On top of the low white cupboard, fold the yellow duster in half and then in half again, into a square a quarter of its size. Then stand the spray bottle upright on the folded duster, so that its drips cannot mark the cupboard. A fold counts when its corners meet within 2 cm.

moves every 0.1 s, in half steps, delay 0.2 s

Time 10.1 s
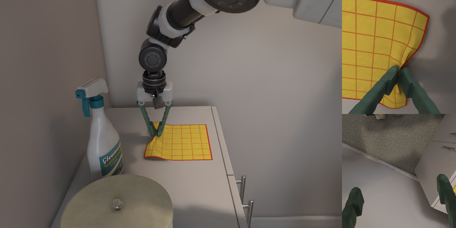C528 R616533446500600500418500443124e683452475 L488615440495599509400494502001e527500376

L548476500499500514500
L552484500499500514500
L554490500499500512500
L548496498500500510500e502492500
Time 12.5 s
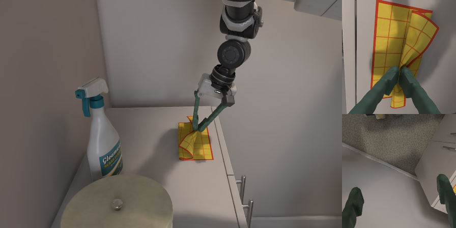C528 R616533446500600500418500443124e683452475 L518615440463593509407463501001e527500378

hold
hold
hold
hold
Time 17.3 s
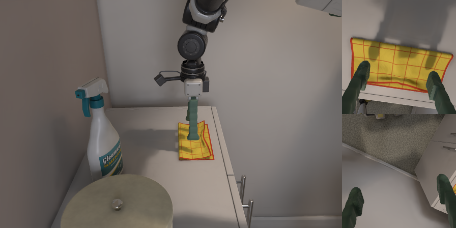C528 R616533446500600500418500443124e683452475 L511613438500600501500499600083e527496376

L500500500500500500466
hold
hold
hold
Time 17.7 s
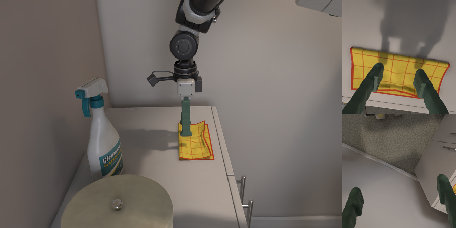C528 R616533446500600500418500443124e683452475 L508612437500600500500500600039e527496376

hold
L504514502
L506530502
L504542502
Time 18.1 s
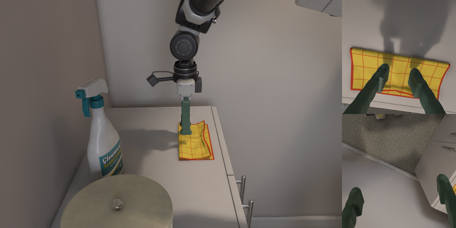C528 R616533446500600500418500443124e683452475 L509613438500600501500499600034e527497376

L500542502
L500536500
L500524500
L502514500
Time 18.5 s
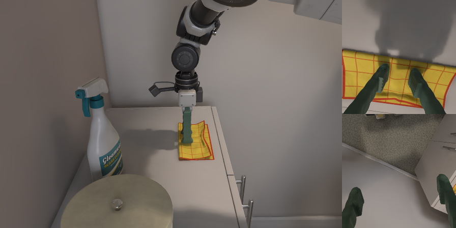C528 R616533446500600500418500443124e683452475 L509622438500600500500500600034e527502379

L502514498500500500490
L500514498500500500490
L500514498500500500490
L500512498500500500490
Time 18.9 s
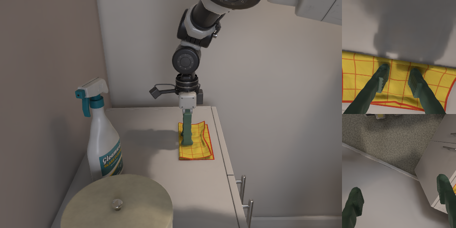C528 R616533446500600500418500443124e683452475 L509622438499600500500500600030e527502379

L500512498500500498490
L500512498500500498490
L500510498500500500493
L500510498500500500495
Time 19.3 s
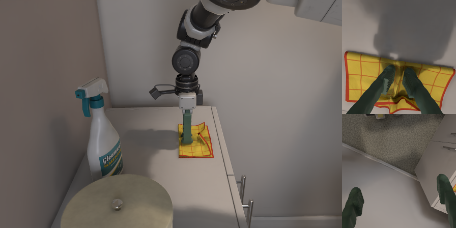C528 R616533446500600500418500443124e683452475 L509622438500600500500500600010e527502379

L500508500
hold
hold
hold
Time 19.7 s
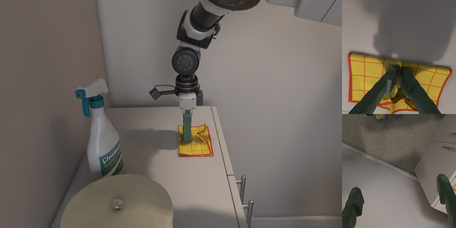C528 R616533446500600500418500443124e683452475 L509623438500600500500500600002e527502379

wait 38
L500496498
L500474498
L498450500
L500434500
L502426500e501464484
L506424500
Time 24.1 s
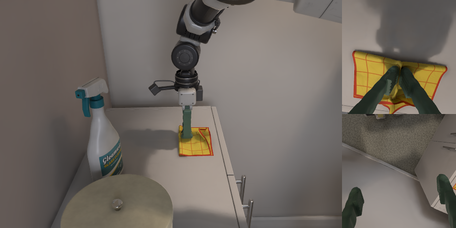C528 R616533447500600500418500443124e683452475 L509616438500600500500500600002e528496377

L508432500
L512446499
L512464499
L508484500
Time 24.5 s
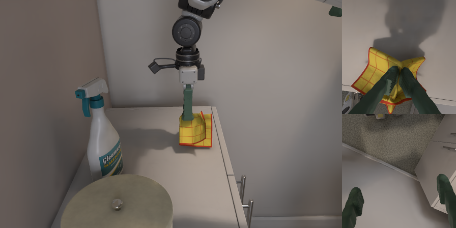C528 R616533446500600500418500443124e683452475 L511601438500600500500500600002e528488373

hold
hold
hold
hold
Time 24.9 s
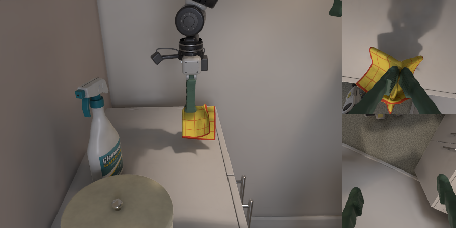C528 R616533446500600500418500443124e683452475 L512597438500600500500500600002e528487373

hold
hold
hold
L526500501500482500500
L554500500500464500500
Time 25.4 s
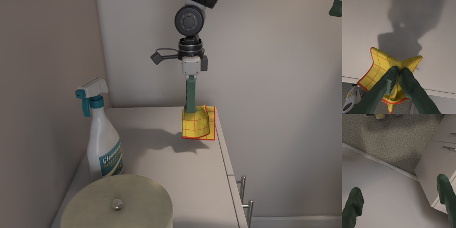C528 R616533446500600500418500443124e683452475 L512597438500600500500500600002e528487373

L570498499500452500500
L578498498500446500500
L580498498500444500500
L580500500500444500500
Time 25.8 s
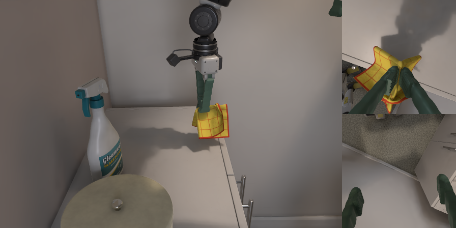C528 R616533446500600500418500443124e683452475 L526597438499600500468500595002e528487371

L580500500500444498500e500512510
L582502500500444498500
L580508498500444498500
L576518499500444498500
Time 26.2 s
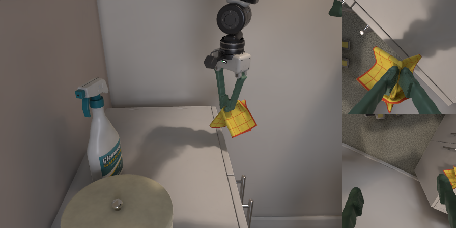C528 R616533446500600500418500443124e683452475 L543597438499600500432499574002e528489373

L568536499500444498500
L558552499500446498500
L542566500500452498500e499550528
L522574499500462498500e497558520
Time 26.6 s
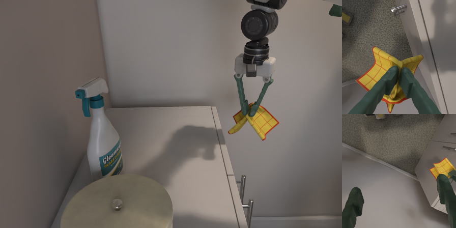C528 R616533446500600500418500443124e683452475 L558604437499600500409499541002e529493380

L488568501500480500500
L456552498500494500500
L436526501
L430510499
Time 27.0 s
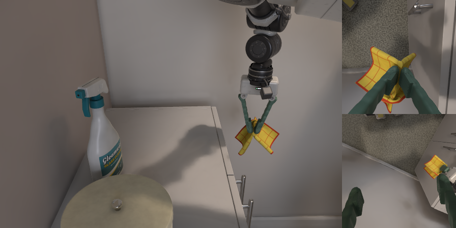C528 R616533447500600500418500443124e682452475 L557618438500600499403500524002e529503382

L428502501
L428502501
L428502501
L428500501e493506484
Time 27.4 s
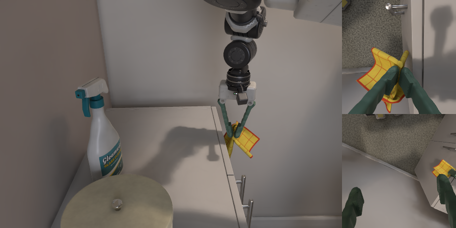C528 R616533446500600500418500443124e683452476 L541620438500600500403500524002e527503377

L428500501
L428500501
L428498503
L430500501
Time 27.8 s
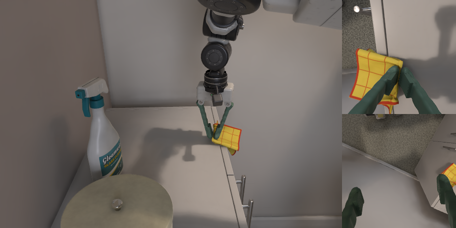C528 R616533446500600500418500443124e683452475 L526620438500600500403500524002e526504375

L430502501
L430504501
L440504503
L452504500
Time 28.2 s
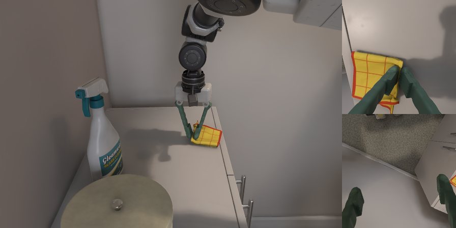C528 R616533446500600500418500443124e683452475 L510620438500600500403500524002e526505377

L474502499
L492502500
hold
hold
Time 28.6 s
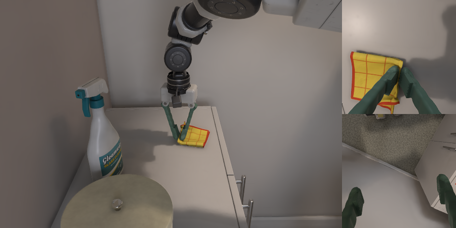C528 R616533446500600500418500443124e683452475 L504620438500600500403500524002e526506378

hold
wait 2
L500498500500498500514
L502496498
L502486498
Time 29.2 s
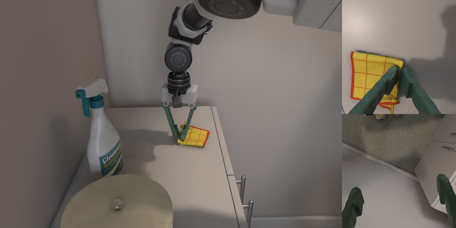C528 R616533446500600500418500443124e683452475 L504621438500600500403500524002e526506378

L500472500
L502454500
L508442500
L512436499e497466482
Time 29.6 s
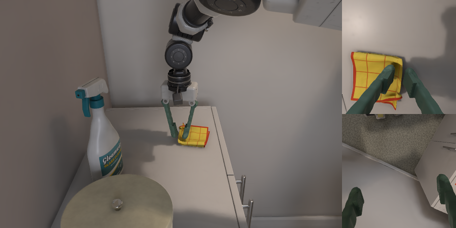C528 R616533446500600500418500443124e683452475 L504616438500600500403500523016e526502376

L514440499
L508462500
hold
L500502500
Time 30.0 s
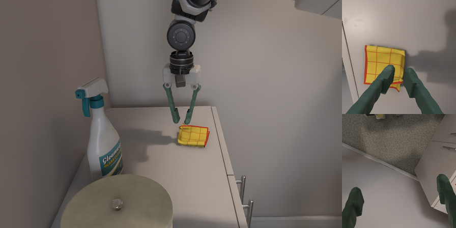C528 R616533446500600500418500443124e683452475 L507603438500600500403499523016e526496373

L500502500500500500500
hold
hold
L502506506502476500516
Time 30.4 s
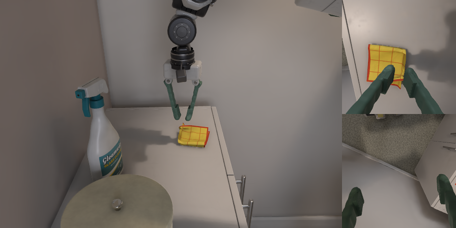C528 R616533446500600500418500443124e683452475 L507603438500600500403500523016e526496373

L505512512502450502500
L507514514502440502500
L507512514504440502500
L507512512504442502500
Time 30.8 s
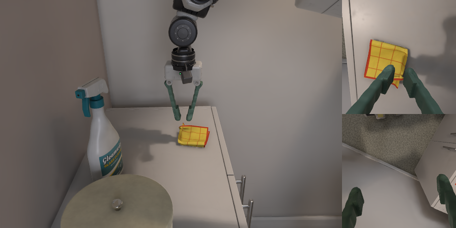C528 R616533446500600500418500443124e683452475 L507605439499600501400499500021e526498374

L505512512504442502500
L507512514504440502500
L507514512504440502500e496526502
L507512512504442502500
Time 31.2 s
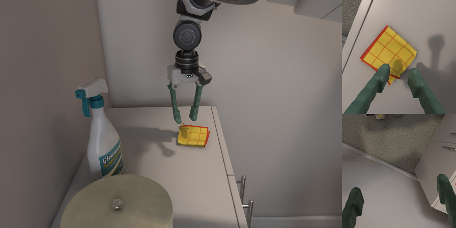C528 R616533446500600500418500443124e683452475 L509607442496600503410498457032e526502375

L504512510504442500500
L505512512504440500500
L507512514504440502500
L507514514502442502500
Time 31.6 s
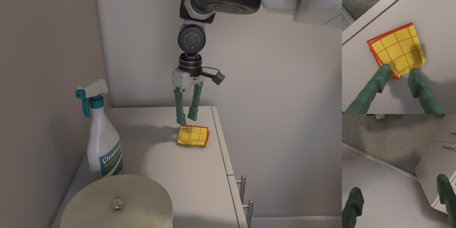C528 R616533446500600500418500443124e683452475 L510610445494600503437499422032e526506376

L507516512502446502500
L500522508502466502500
L496532502502488500500
L484526503
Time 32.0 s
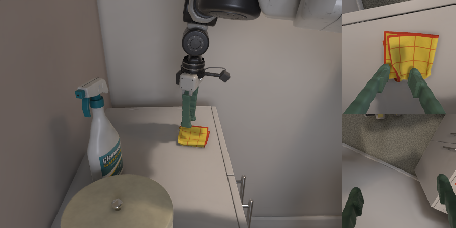C528 R616533446500600500418500443124e683452475 L511613447492600502473500404032e527510379

L476514505500500500500
L472508507
L472508505
L472512505
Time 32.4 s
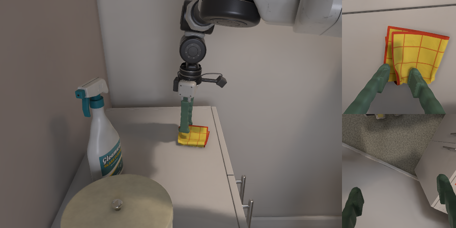C528 R616533446500600500418500443124e683452475 L507618448492600502475500403032e528512382

L478516505
L486520503
L492522500
L498516500
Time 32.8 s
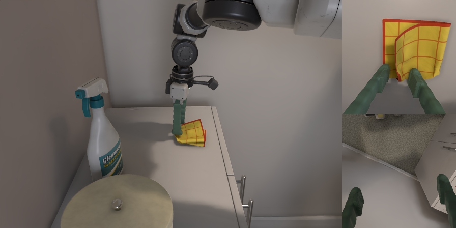C528 R616533446500600500418500443124e683452475 L502621449492600502475500403032e529514384

L500510500
L498498500
L498482500
L502462498e493482484
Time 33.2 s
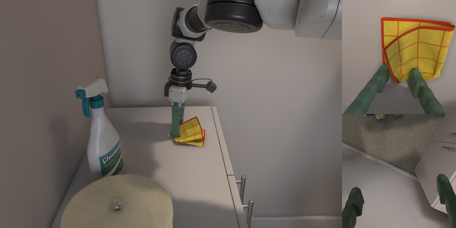C528 R616533446500600500418500443124e683452475 L502622449492600502475500403032e529515385

L508448494e491478480
L511448485
L517454481
L519466481
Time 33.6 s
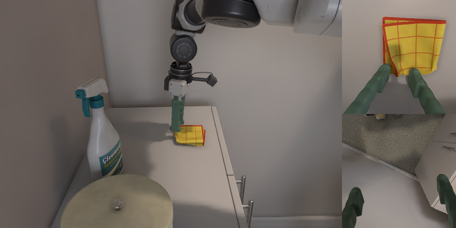C528 R616533446500600500418500443124e683452475 L503613448492600503475500403032e527510381

L515474485
L510486490e498484490
hold
hold
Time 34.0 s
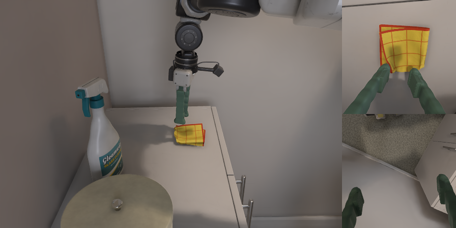C528 R616533446500600500418500443124e683452475 L506607445491600503475500403032e526506376

hold
hold
hold
hold
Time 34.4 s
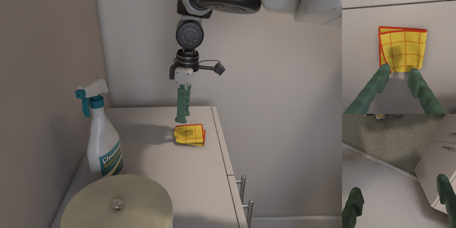C528 R616533446500600500418500443124e682452476 L506606444492600502475500403032e526505376

L500500500
L491496488502502506500
L479490469505502516500
L463482446507502526540
L453476428511504532540
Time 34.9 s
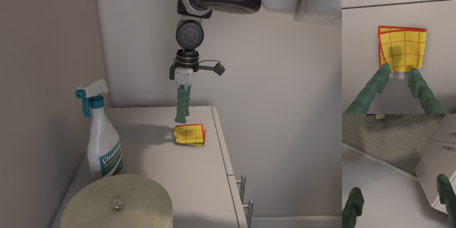C528 R616533447500600500418500443124e682452476 L505606443489599503474500403032e524504371

L446474420514506535540
L444474416512506539540
L446472418512506539540e493514382
L446472416512506539540e498520380
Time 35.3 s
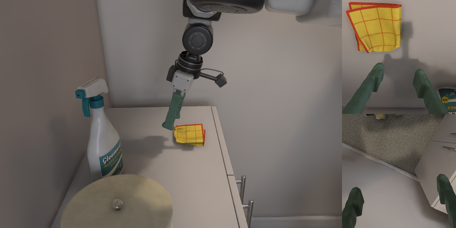C528 R616533446500600500418500443124e683452476 L495601427465593512471502404065e520502348

L444472414512504539537e508526377
L442470417514504539500
L446474420514506539500
L453476428512506536500
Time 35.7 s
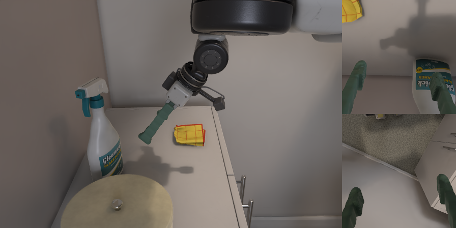C528 R616533446500600500418500443124e683452476 L483595409441577522467501406122e522508321

L461478438507502528500
L470482451505502520500
L483490471504502510500
L491496488502500504500
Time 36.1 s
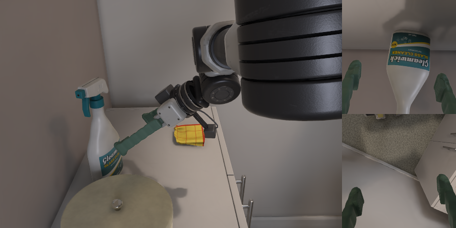C528 R616533446500600500418500443124e683452476 L474590395425560529464500407123e530515297

hold
hold
hold
hold
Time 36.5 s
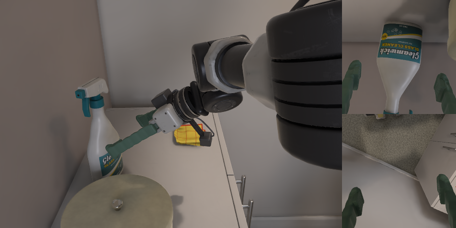C528 R616533446500600500418500443124e682452476 L472589392424557530464500407123e531516295

L486512505
L468526509
L457536514
L453540516
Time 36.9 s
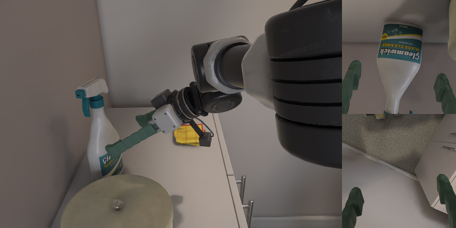C528 R616533446500600500418500443124e682452476 L470591393424557530464500407123e530516297

L451540518502502500500
L451538518
L459530516
L469524513
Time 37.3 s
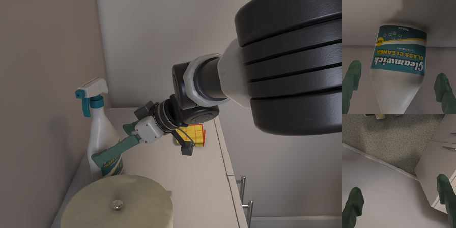C528 R616533446500600500418500443124e683452476 L459599396424557530464500407123e526515305

L482512507
Le500506502
L502500498
L502500500500500500473
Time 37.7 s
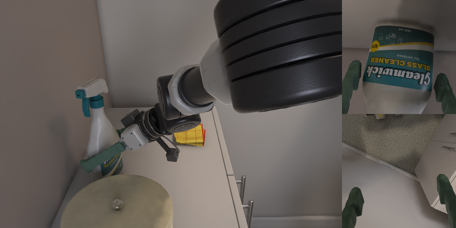C528 R616533447500600500418500443124e683452475 L453603399424557530463500407123e525516309

hold
hold
hold
hold
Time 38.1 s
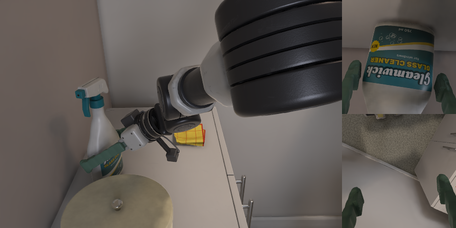C528 R616533446500600500418500443124e683452475 L454603399424557530463501407118e525516309

hold
hold
hold
L500484498498500500500
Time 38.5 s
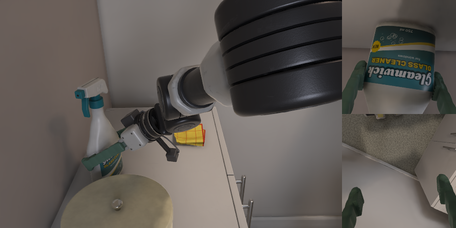C528 R616533446500600500418500443124e683452475 L454603399424557530463501407105e525516309

L500466496
L500442504
L513430511
L535436530500508502500
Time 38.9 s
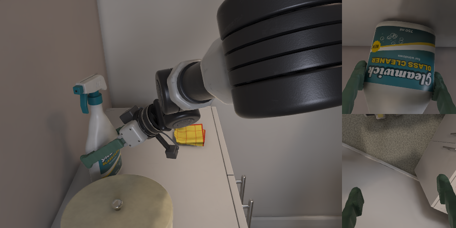C528 R616533446500600500418500443124e683452475 L454598398424558530463500407105e526515307

L558454551500516502500
L573476565500522500500
L579490570500522500500
L583496570502522500500e491500520
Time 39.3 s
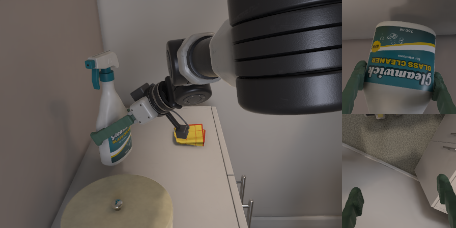C528 R616533446500600500418500443124e683452475 L465589408427558537454499411105e526513306

L585496570502524500500
L583496568500524500500
L583496568500524500500
L583498568500524500500
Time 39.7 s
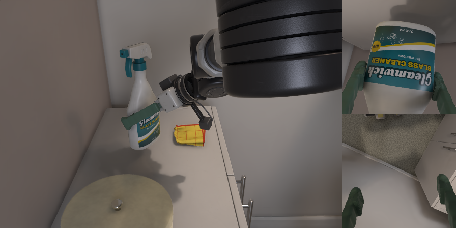C528 R616533446500600500418500443124e683452475 L482589423434557549440499420105e524512312

L583498568500522500500
L583498568500522498500e488496549
L579502564500522498500
L564522551500516500500
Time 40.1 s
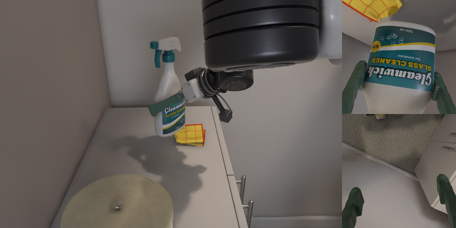C528 R616533446500600500418500443124e682452475 L500589438444558559427499431105e521510323

L546542536502508500500
L525552517502504500500e496512536
L508548504e497506526
L500536498
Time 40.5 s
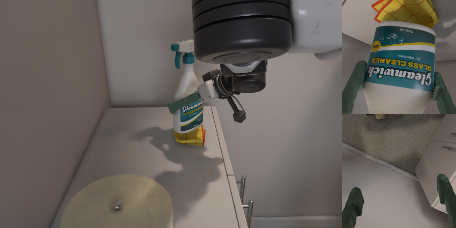C528 R616533447500600500418500443124e682452475 L510597446449557564422500437105e519512334

L500524498
hold
L502500498
hold
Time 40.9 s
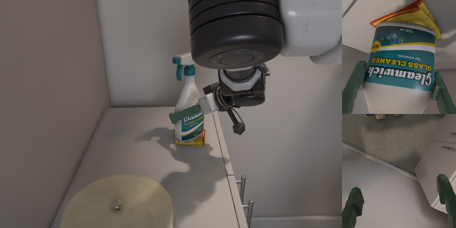C528 R616533446500600500418500443124e683452475 L510603446449557564422500438105e519514336

hold
hold
hold
L500498500500500500500
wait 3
L500500500500500500518
hold
hold
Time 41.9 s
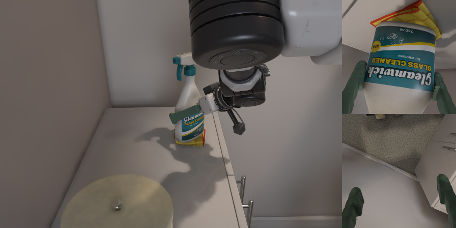C528 R616533446500600500418500443124e683452475 L510603446449557564422500438105e519514336

hold
hold
hold
L504498496
L511490485498500500500
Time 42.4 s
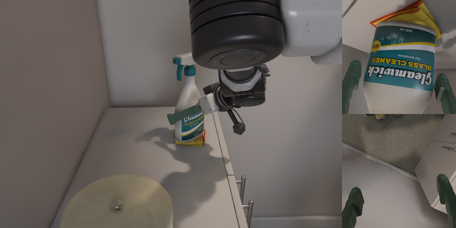C528 R616533446500600500418500443124e683452475 L510603446449557564422500438124e519514336

L519482475
L526470465
L534464456
L536460454
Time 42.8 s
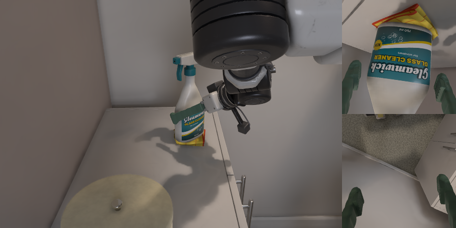C528 R616533446500600500418500443124e683452475 L514599441449557564422499438124e520513331

L536460454
L534460456
L530466461
L525474469
